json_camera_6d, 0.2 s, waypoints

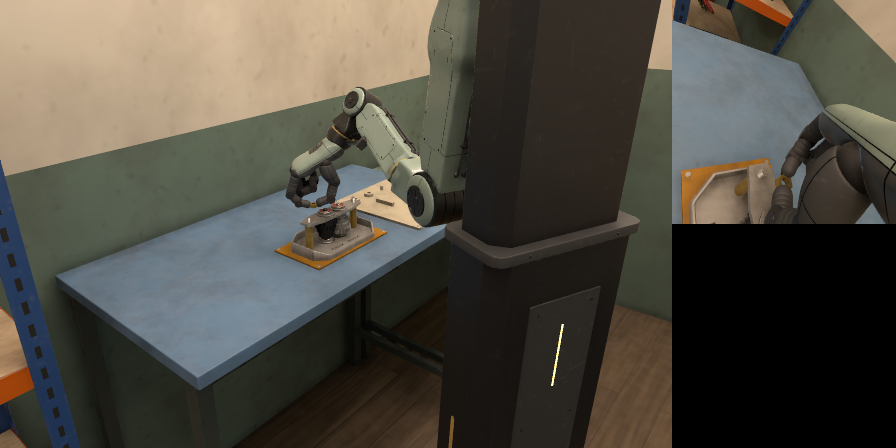R -55 -40 1302, 3 91 41, -100 6 -6, 4, tips 23 39 128, 25 71 130, 8 54 76, -13 51 67. Base. Camera 593, -2 -91 -40
{"arm": {"position": [-0.055, -0.040, 1.302], "rotation": [0.078, 0.408, -0.910, -0.996, 0.060, -0.059], "gripper": 0.004, "thumb": [0.023, 0.039, 0.128], "index": [0.025, 0.071, 0.130], "middle": [0.008, 0.054, 0.076], "ring": [-0.013, 0.051, 0.067]}, "base": [0.000, 0.000, 0.000]}

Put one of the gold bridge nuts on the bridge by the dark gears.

{"arm": {"position": [-0.067, -0.026, 1.299], "rotation": [0.104, 0.403, -0.909, -0.994, 0.063, -0.086], "gripper": 0.000, "thumb": [0.023, 0.044, 0.126], "index": [0.025, 0.065, 0.128], "middle": [0.008, 0.053, 0.076], "ring": [-0.013, 0.051, 0.068]}, "base": [0.000, 0.000, -0.001]}
